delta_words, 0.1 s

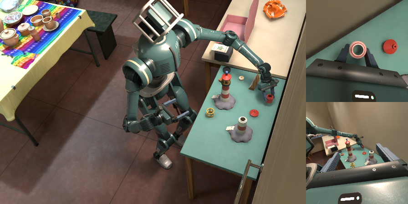R -25 1311 1030, 85 8 52, 53 -11 -84, 110. L 553 1657 1318, 17 88 -45, -94 1 -34, 46. Base. Camera 1713, -10 77 63, 99 13 0

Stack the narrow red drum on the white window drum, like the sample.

R right 0 L left 11 up 29 near 20 ccw 9 close 8 B500500500
